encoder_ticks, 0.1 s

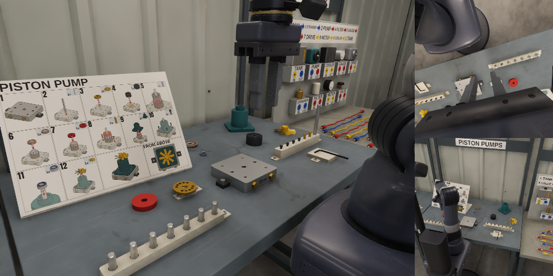R joints -38 -8 109 0 79 38, 251 152 259, 0 0 -100, 0 100 0, 32. Torso joints 524. Base. Camera -19 519 352, 70 -62 -34, -66 -75 1
1613,1957,3287,2051,2948,2482,32,524,0,0,2048

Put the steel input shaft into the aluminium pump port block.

1766,1929,3326,2044,2938,2330,32,524,0,0,2048
